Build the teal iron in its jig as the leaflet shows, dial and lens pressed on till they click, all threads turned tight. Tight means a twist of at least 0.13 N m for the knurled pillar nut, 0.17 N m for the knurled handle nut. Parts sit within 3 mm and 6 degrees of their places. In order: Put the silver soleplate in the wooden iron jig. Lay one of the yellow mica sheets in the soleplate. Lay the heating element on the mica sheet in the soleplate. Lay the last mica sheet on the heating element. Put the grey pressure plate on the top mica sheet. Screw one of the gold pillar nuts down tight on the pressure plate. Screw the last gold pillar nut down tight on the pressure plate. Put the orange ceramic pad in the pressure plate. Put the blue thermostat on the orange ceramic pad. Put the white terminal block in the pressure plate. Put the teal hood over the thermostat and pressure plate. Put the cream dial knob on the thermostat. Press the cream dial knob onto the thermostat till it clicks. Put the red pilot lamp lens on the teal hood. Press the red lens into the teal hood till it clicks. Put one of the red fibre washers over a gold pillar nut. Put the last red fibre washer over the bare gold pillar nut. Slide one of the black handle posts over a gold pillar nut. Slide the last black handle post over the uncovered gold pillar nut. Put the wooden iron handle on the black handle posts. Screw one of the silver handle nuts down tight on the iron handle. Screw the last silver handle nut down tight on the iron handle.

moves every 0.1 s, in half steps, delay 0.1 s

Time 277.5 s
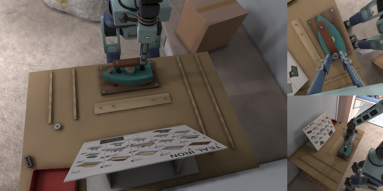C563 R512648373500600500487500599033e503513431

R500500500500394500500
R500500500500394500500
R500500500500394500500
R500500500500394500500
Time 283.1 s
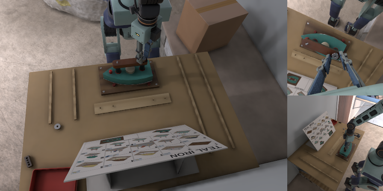C563 R512649374500600500561500579033e503513431

R500498500500392500500
R500500500500388500500
R500500500500390500500
R500500500500390500500
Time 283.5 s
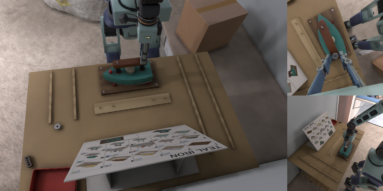C563 R512649374500600500485500599033e503513431

R500500500500390500500
R500500500500390500500
R500500500500390500500
R500500500500390500500
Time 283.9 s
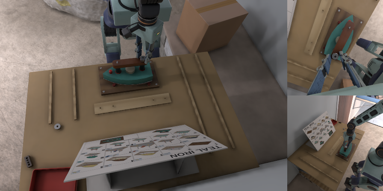C563 R512648374500600500416500554033e503513431

R498500500500390500500
R498500500500388500500
R500500500500388500500
R500500500500388500500
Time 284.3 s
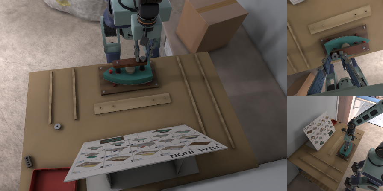C563 R512648374500600500404500473033e502513431

R500500500500390500500
R500500500500388500500
R500500500498388500500
R500500500498388500500
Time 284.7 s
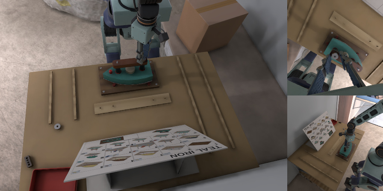C563 R512648374500600500457500410033e502513431

R500500502500390500500
R500502500500388500500
R500502500500390500500
R500500500500396500482
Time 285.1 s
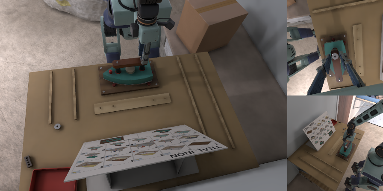C563 R512649374501600500539500408033e502513431

R500498500500436500500
R500500500
hold
hold
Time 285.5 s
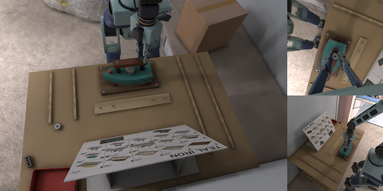C563 R512649374500600501571500430023e501513431

hold
R500500500500508500490
R500500500500546500500
R500500500500588500500
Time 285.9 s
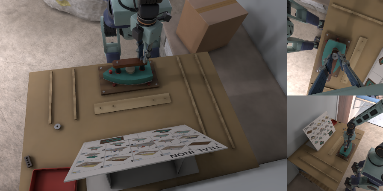C563 R512649374500600501566500425022e501513431

R500500500500608500500
R500500500500610500500
R500500500500612500500
R500500500500612500500
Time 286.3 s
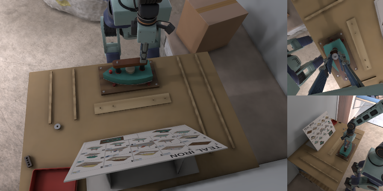C563 R512649374500600500491500400022e502513431

R500500500500610500500
R500500500502612500500
R500500500502612500500
R500500500500610500500
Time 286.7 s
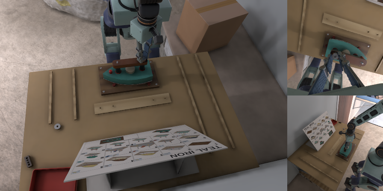C563 R512649374500600500420500440022e502513431

R500500500500612500500
R500500500500610498500
R500500500500612498500
R500500500502610500500
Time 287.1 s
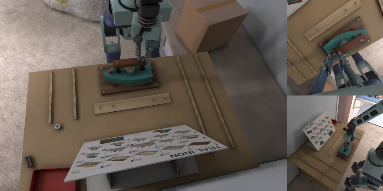C563 R512649374500600499402500521022e503513432

R500500500502610500500
R500500500500612498500
R500500500500612500500
R500500500500612500500
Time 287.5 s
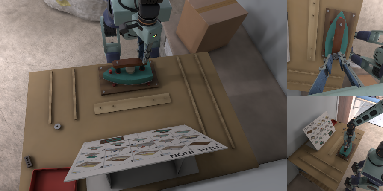C563 R512649374500600500451500587022e503513431

R500500500500610500500
R500500500500612500500
R500500500500612500500
R500500500500602500500
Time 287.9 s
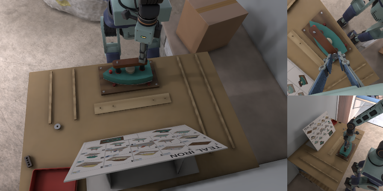C563 R512649374500600500533500594022e504513431

R500500500500564500500
R500500500500524500500
hold
hold
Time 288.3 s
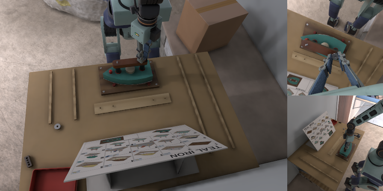C563 R512649374500600500567500574022e504513431

R500500500500500500511
hold
hold
hold
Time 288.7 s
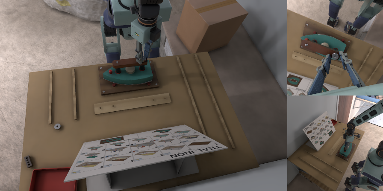C563 R512649374500600500567500574033e504513431

R500500500500492500500
R500500500500452500500
R500500500500412500500
R500500500500396500500
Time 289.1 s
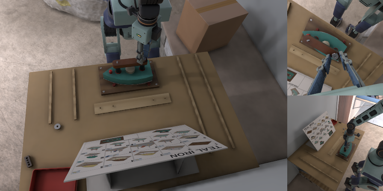C563 R512649374500600500547500588033e504513431

R500500500500390500500
R500500500500392500500
R500500500500392500500
R500500500500392500500
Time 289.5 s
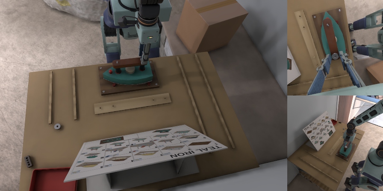C563 R512649374499600500468500595033e504513431

R500500500500390500500
R500500500500392500500
R500500500500392500500
R500500500500392500500
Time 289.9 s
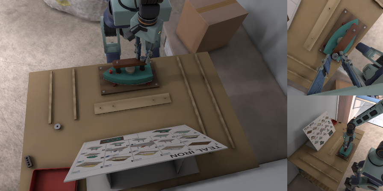C563 R512649374500600500408500540033e503513431

R498500500500390500500
R498500500500392500500
R500500500500390500500
R500500500500390500500
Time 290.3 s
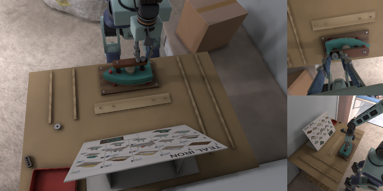C563 R512649374500600500409500459033e503513431

R500500500500392500500
R500500500500392500500
R500500500500390500500
R500500500500390500500
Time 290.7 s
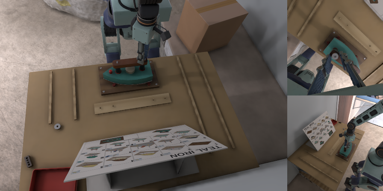C563 R512649374500600500469500405033e503513431

R500500500500390500500
R500500500498392500500
R500500500498392500500
R500500500500392500500
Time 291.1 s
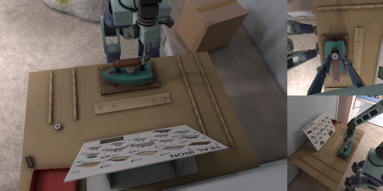C563 R512649374500600500549500413033e502513431

R500500500500398500482
R500500500500438500500
R500500500500478500500
R500500500
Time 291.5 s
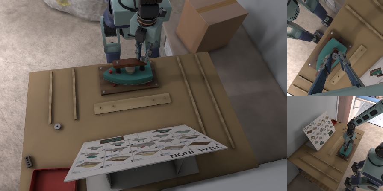C563 R512649374500600500589500455024e502513431

hold
hold
R500500500500508500500
R500500500500548500500
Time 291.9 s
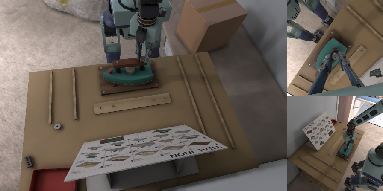C563 R512649374500600500589500455024e502513431

R500500500500590500500
R500500500500606500500
R500500500500610500500
R500500500500612500500
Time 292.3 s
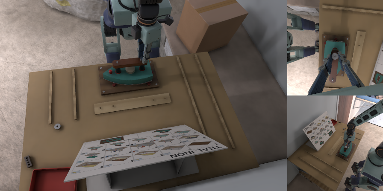C563 R512649374500600500543500410024e502513431

R500500500500612500500
R500500500500612500500
R500500500500610500500
R500500500500610500500
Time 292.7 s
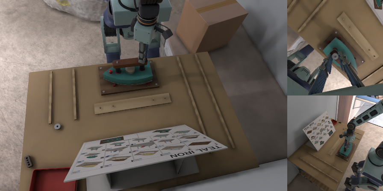C563 R512649374500600500461500408024e503513431

R500500500500612498500
R500500500500612498500
R500500500500610500500
R500500500502612500500
